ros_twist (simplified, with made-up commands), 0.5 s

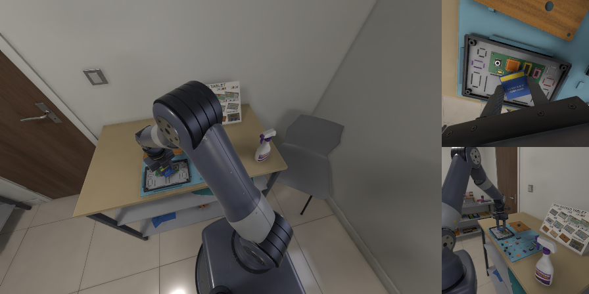R 437 291 53, 0 0 -100, 53 -85 0, 47. Base. Camera 15 136 675, 61 -16 -77, -25 -97 0

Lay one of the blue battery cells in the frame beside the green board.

twist: {linear: {x: -0.051, y: 0.067, z: -0.011}, angular: {x: -0.01, y: 0.00, z: -0.98}}
gripper: {position: 0.041}
cmd_vel: {linear: {x: 0.000, y: 0.000}, angular: {z: 0.000}}
